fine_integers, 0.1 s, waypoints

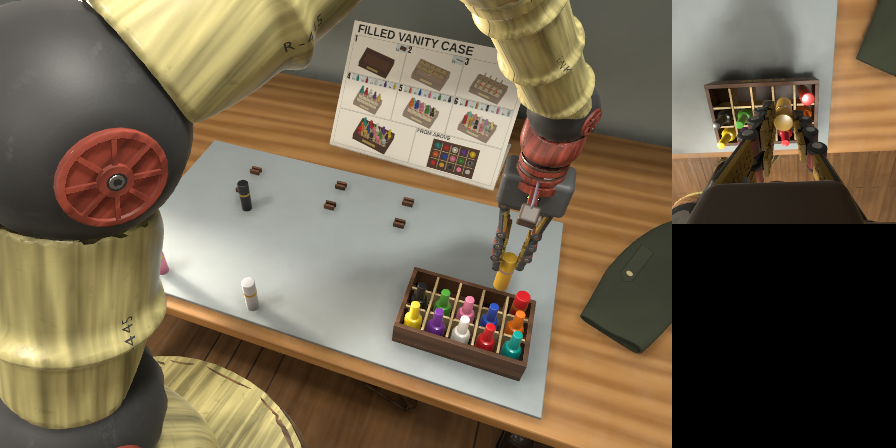R 582 -244 184, 1 0 -100, 10 -99 0, 22. Base. Camera -22 -247 820, 61 32 -72, 45 -89 -1
58155,-24372,18368,31367,1577,83,2178,0,0,0

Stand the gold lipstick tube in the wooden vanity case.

58389,-24388,16182,31361,1793,71,59,47,20,1
